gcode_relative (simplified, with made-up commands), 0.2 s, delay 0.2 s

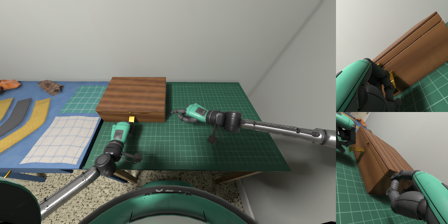R 423 -76 82, 27 36 -89, 53 72 45, 0, tips 33 78 94, 29 110 122, 5 40 64, -10 38 59, -22 38 55. L 400 187 39, 60 -2 -80, -80 4 -60, 0, tips 15 -31 124, 19 -33 93, 5 -40 64, -10 -38 59, -22 -38 55. Base. Head 0 48. Camera 109 0 546, 61 0 -79, 0 -100 0

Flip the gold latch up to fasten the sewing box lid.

T2 G91 G1 X1.0 Y0.1 Z0.0
T2 M100 (index) 0.5 -0.7 -1.1
